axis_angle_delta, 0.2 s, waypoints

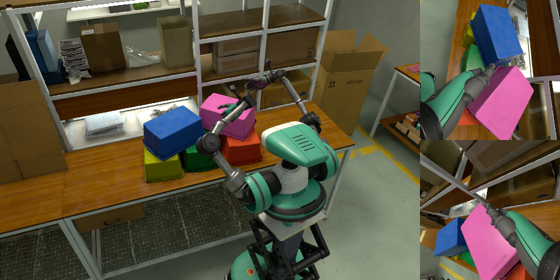R 666 -157 392, -6 94 -34, 88 -11 -45, 0, tips 64 96 80, 23 81 105, 4 85 112, -13 78 105, -31 68 91. L 552 22 392, 77 -45 -44, -10 -77 63, 0, tips 65 -95 80, 23 -81 105, 4 -84 111, -13 -78 105, -31 -68 91. Base. Camera -686 784 1401, 68 -34 -65, -47 -88 -3

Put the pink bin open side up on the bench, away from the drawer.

right position: -0.2 0.0 0.2; rotation: -0.08 -0.99 -0.12 0.1; thumb: 0.0 0.0 -0.1; index: 0.0 0.0 0.0; middle: 0.0 0.0 0.0; ring: 0.0 0.0 0.0; little: 0.0 0.0 0.0
left position: -0.1 0.0 0.0; rotation: -0.95 0.31 0.00 0.8; index: 0.0 0.0 0.0; middle: 0.0 -0.1 0.1; ring: 0.0 0.0 0.0; little: 0.0 0.0 0.0
base: 2.2 -1.5 0.8
